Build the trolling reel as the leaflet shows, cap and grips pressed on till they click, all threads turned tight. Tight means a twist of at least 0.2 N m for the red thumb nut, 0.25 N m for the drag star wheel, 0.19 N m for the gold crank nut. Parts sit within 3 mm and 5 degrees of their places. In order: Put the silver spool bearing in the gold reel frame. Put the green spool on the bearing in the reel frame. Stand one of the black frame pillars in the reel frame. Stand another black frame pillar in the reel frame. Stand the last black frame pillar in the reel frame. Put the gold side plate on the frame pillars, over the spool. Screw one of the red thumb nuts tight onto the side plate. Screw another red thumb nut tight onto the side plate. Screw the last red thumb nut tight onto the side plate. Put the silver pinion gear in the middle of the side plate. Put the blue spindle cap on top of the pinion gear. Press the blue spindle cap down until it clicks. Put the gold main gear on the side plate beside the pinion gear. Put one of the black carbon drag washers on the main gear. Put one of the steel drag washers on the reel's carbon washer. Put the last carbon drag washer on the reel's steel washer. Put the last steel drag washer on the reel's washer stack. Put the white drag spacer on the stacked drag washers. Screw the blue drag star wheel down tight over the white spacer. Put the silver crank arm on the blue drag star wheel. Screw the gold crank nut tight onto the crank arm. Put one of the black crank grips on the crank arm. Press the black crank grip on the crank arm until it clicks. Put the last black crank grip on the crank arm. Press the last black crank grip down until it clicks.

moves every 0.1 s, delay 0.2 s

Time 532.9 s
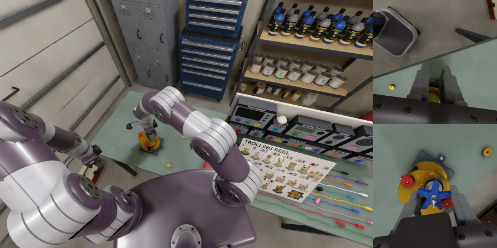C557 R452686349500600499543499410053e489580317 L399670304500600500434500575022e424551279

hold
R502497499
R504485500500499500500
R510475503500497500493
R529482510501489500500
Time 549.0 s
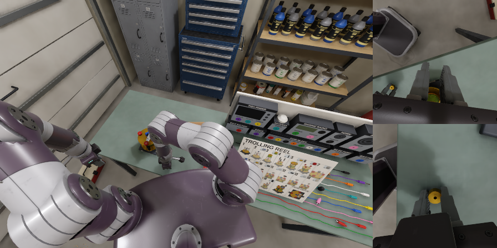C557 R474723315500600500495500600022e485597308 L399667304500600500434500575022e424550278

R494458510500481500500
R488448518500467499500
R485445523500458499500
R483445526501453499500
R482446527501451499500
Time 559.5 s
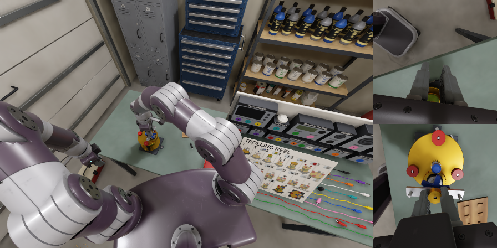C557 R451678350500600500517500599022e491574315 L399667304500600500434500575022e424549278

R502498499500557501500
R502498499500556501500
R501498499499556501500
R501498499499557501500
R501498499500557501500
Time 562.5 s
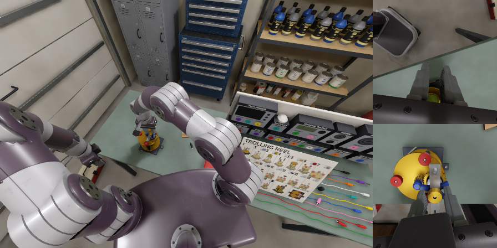C557 R452678350500600500600500496031e491574315 L399667304500600500434500575022e424549278

R501499499500443500500
R501499500500443499500
R502499500501444499500
R502499499501444500500
R501499499500443500500
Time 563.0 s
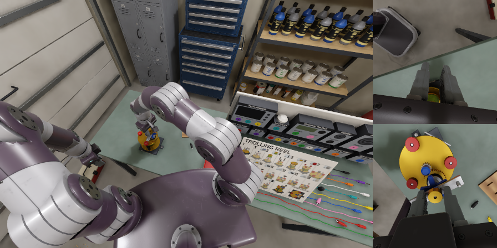C557 R451678350500600500552500585031e491574315 L399667304500600500434500575022e424549278

R501499499500443500500
R501499499501444500500
R502499499501444500500
R501499499501443500500
R501499499501443500500
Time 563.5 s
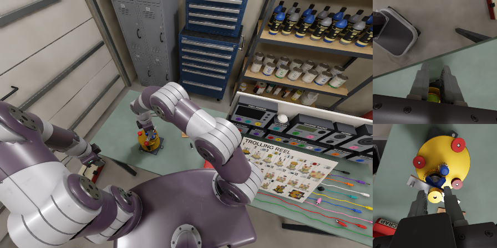C557 R451678350500600500452500588031e491574315 L399667304500600500434500575022e424549278

R501499499500444499500
R501499499500444499500
R501499500501447500500
R502499499501466500500
R502499499500488500500
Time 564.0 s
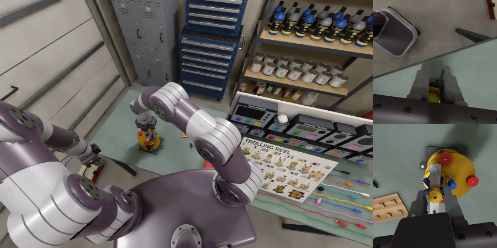C557 R451678350500600500400500501031e491574315 L399667304500600500434500575022e424549278

hold
hold
R501499499500500500483
hold
hold
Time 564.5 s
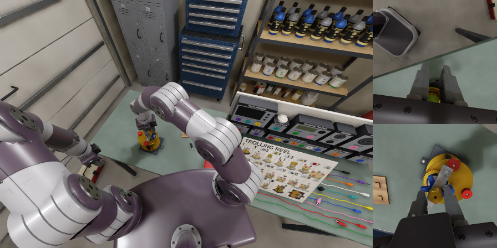C557 R452678350500600500404500471031e491574315 L399667304500600500434500575022e424549278

hold
R501499499500504501500
R501499499500524501500
R501499500500545501500
R501499500500555501500
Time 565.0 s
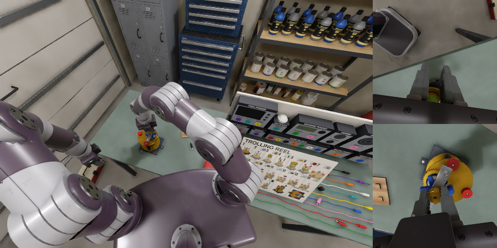C557 R451678350500600500403500478022e491574315 L399667304500600500434500575022e424549278

R501499500500556501490
R501499500500556501500
R501500500500557501500
R501500499500557501500
R501500499500557501500
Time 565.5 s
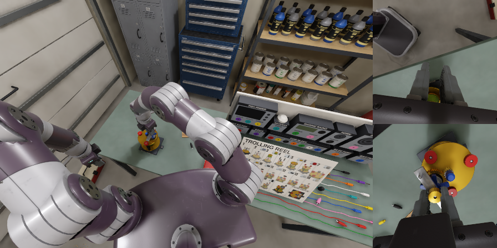C557 R451678350500600500429500571022e491574315 L399667304500600500434500575022e424549278

R501500499500557501500
R501500499500556501500
R501500499500556501500
R501500499500557501500
R501500499499557501500
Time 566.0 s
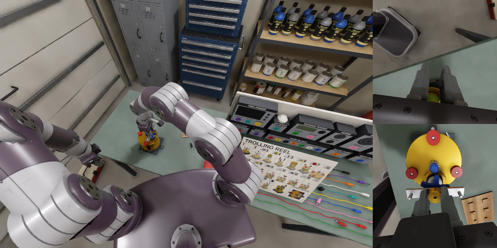C557 R451678350501600500527499596022e491574315 L399668304500600500434500575022e424550278

R501500499499557501500
R501500499500556501500
R501500499500556501500
R501500499500557501500
R501500499500557501500
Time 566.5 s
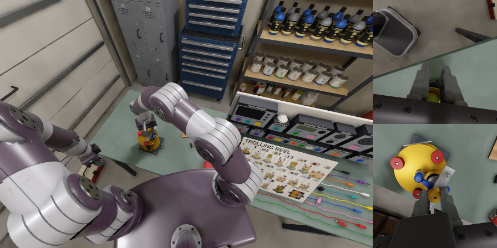C557 R451678350501600500597499524022e491574315 L399667304500600500434500575022e424550278

R501500499500557501500
R501500499500557502500
R501500499500556502500
R501500499500556501500
R501500499500557501500
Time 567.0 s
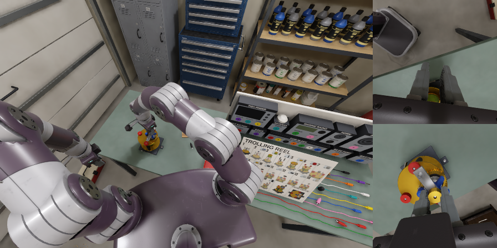C557 R451678350501600500568499427022e491575315 L399667304500600500434500575022e424550278

R501500499500557501500
R501500499500557501500
R501500499500553501500
R501500499500533501500
hold
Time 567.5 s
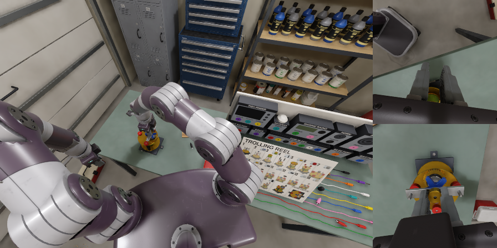C557 R451678350500600500470500405022e491574315 L399667304500600500434500575022e424550278

R501500499500502500500
hold
hold
R501500499500476500510
R501500499500452500509
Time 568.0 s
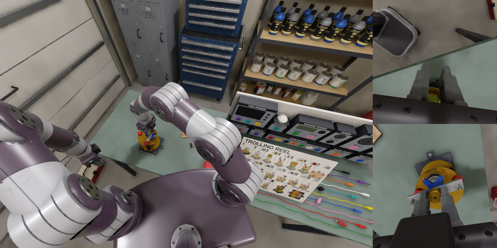C557 R451678350500600500452500412022e491574315 L399667304500600500434500575022e424550278

R501499500500443500500
R502499500500443500500
R502499499500444500500
R501499499501444500500
R501499499501443500500
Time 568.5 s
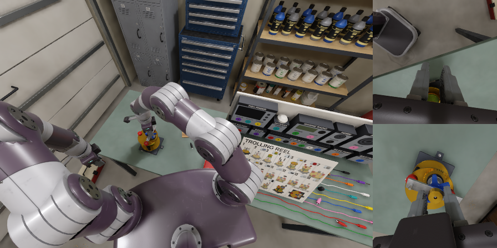C557 R452678350500600499536499407031e491574315 L399667304500600500434500575022e424549278

R501499499500443500500
R501499499500444499500
R502499500501444499500
R502499499500443500500
R501499499500443500500
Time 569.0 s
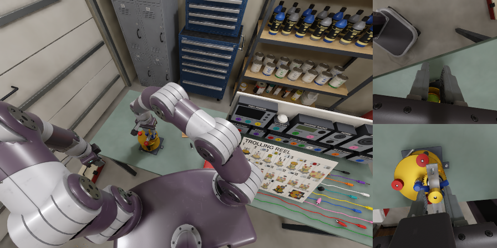C557 R451678350501600500599499485031e491575315 L399667304500600500434500575022e424549278

R501499499500444500500
R501499499501444500500
R501499500501443500500
R501499500501443499500
R502499499500443499500
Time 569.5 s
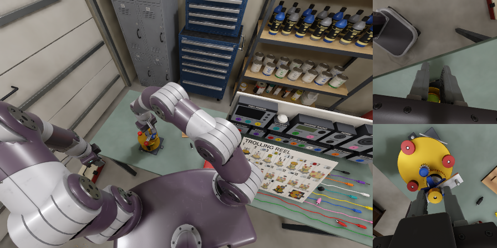C557 R451678350500600500561500579031e491574315 L399667304500600500434500575022e424549278

R502499499500443500500
R501499499500444500500
R501499499501444500500
R501499499501443500500
R501499499501443500500
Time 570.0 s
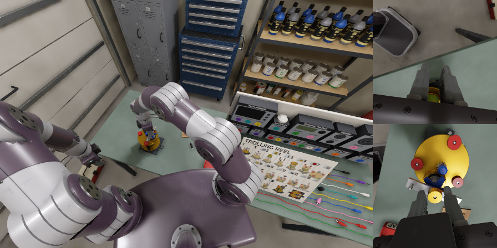C557 R451678350500600500461500592031e491574315 L399667304500600500434500575022e424549278

R501499499501444500500
R502499499500444499500
R502499499500444499500
R501499500501447500500
R501499500501467501500
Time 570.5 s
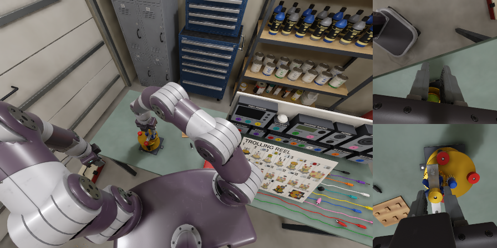C557 R452678350500600500401500511031e491574315 L399667304500600500434500575022e424549278

R501499499500488500500
hold
hold
R501499499500500501483
hold
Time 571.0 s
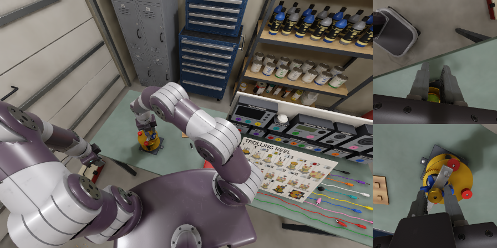C557 R451678350500600500404500471031e491574315 L399667304500600500434500575022e424549278

hold
hold
R501499499500504500500
R501499499500524500500
R501499499500545500500
R501499499500555500500
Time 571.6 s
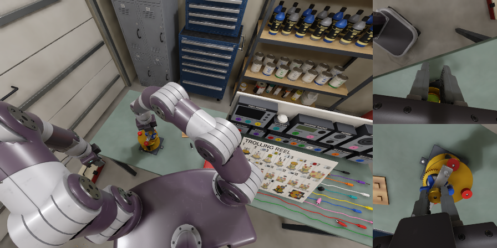C557 R451678350500600500404500473022e491574315 L399667304500600500434500575022e424549278

R501500499500556501500
R501500499500556501500
R501500499499557501500
R501500499499557501500
R501500499500556501500
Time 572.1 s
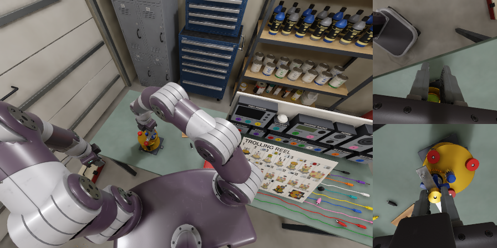C557 R451678350500600501422500563022e491574315 L399667304500600500434500575022e424550278

R501500499500556501500
R501500499500557501500
R501500499500557501500
R501500499500557501500
R501500500499557501500
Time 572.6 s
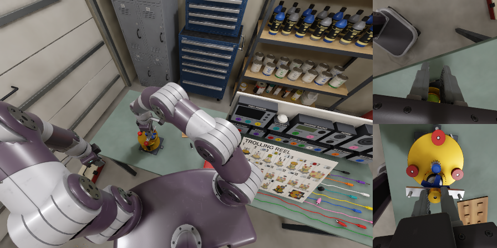C557 R451678350501600500517499599022e491574315 L399668304500600500434500575022e424550278

R501500500499556501500
R501500500500556501500
R501500500500557501500
R501500500500557501500
R501500500500557501500
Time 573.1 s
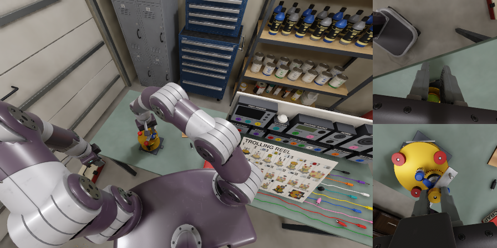C557 R451678350501600500594499534022e491575316 L399667304500600500434500575022e424550278

R501500500500557501500
R501500500500557501500
R501500500500556501500
R501500500500556501500
R501500500500557501500
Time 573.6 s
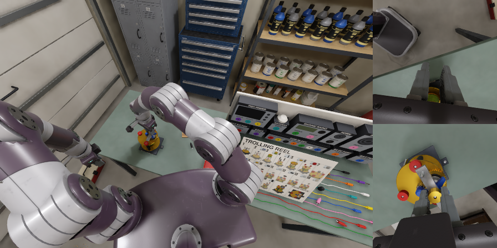C557 R451678350501600499575499434022e490575316 L399667304500600500434500575022e424550278

R501500499501557501500
R501500499501557501500
R501500499500553501500
R502500499500533501500
R502500499500512500500
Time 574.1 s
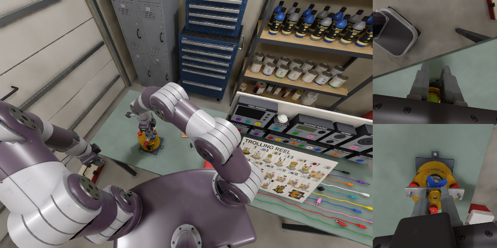C557 R451678350500600500480500402022e491575315 L399667304500600500434500575022e424550278

R501500499500502500500
hold
R501500499500496500510
R501500499500476500509
R502500499500454500500
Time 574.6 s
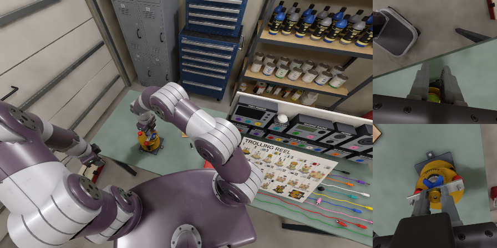C557 R451678350500600500452500412022e491574315 L399667304500600500434500575022e424549278

R501499500500444500500
R501499500501443500500
R502499499501443500500
R502498499500443500500
R501499499500443500500
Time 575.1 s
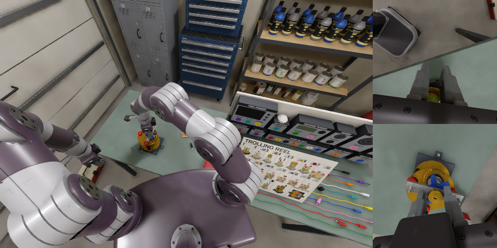C557 R451678350500600500527500404031e491575315 L399667304500600500434500575022e424549278

R501499499500442500500
R501499499501442499500
R501499500501443500500
R501499499500443500500
R502499499500443499500
